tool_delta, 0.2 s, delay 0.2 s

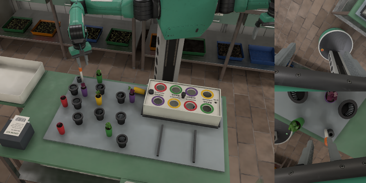R -293 951 1107, 1 100 0, -88 1 -48, 31. L 664 771 1131, 0 100 0, -99 0 -17, 110. Base. Camera 1110, 1 73 69, 100 -1 0

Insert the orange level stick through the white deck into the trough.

R480517514500500506500 L500500501500500500500 B500500500
